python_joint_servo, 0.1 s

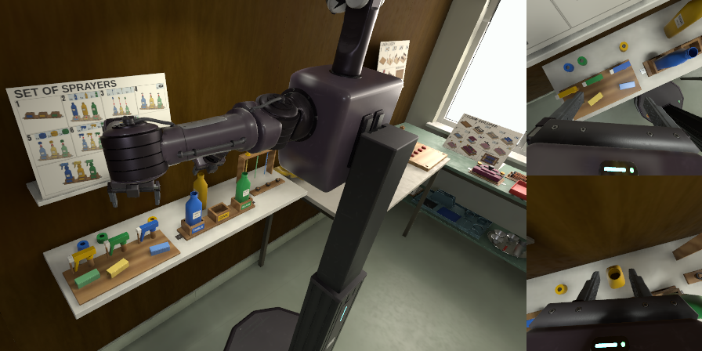R joints 50 2 -75 73 -57 -75 138, 531 73 994, 58 -11 -81, -19 -98 0, 52. L joints 105 88 -124 110 -57 -4 80, 422 397 1050, 23 -13 -96, -50 -87 0, 110. Torso joints 919. Base. Camera -351 731 1691, 55 -65 -53, -70 -70 13
right.servo_j([0.870, 0.031, -1.310, 1.281, -0.998, -1.312, 2.417])
right.gripper.move(0.052)
left.servo_j([1.829, 1.536, -2.160, 1.926, -0.990, -0.064, 1.394])
left.gripper.move(0.110)
torso.move(0.919)
base.move(0.000, 0.000, 0.000)

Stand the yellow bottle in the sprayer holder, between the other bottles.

right.servo_j([0.887, 0.030, -1.359, 1.250, -0.943, -1.272, 2.401])
left.servo_j([1.828, 1.535, -2.160, 1.925, -0.990, -0.064, 1.394])
